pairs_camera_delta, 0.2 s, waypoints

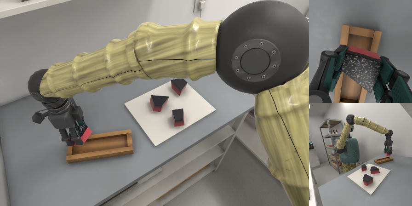R -269 104 694, 2 64 77, -4 -77 64, 54. Camera 1568, -2 -64 -76

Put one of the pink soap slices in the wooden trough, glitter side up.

position x=-15 y=+9 z=+0 rotation rx=-0.1 ry=-3.9 rz=-4.6 grip=-10
